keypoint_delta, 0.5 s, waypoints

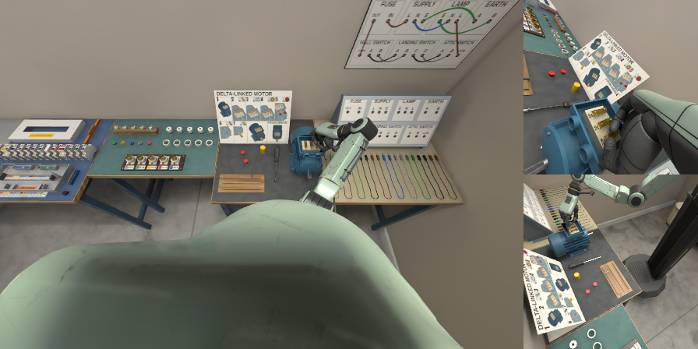R 275 723 559, -2 100 5, -54 -5 84, 4, tips 22 39 128, 25 71 131, 8 53 86, -14 49 77. Base. Camera 914, 0 88 48, 100 0 0

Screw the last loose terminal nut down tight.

R500499500498500505503501497t492508499i507491499m500500499r500500500 B499500500
